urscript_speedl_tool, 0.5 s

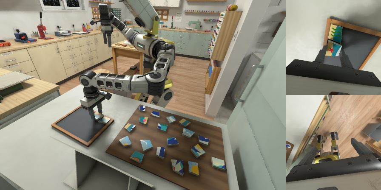R -250 214 989, 0 100 0, -46 0 89, 110. L -227 470 510, 0 100 0, -45 0 -89, 42. Base. Camera 510, 2 55 83, 100 -4 0

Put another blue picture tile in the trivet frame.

speedl(in_tool([0.000, 0.000, 0.000, 0.00, 0.00, 0.00]), a=5) # right
rq_move(0) # right
speedl(in_tool([0.003, -0.001, 0.016, 0.00, 0.00, 0.00]), a=5) # left
rq_move(171) # left
set_base([0.000, 0.000, 0.000])
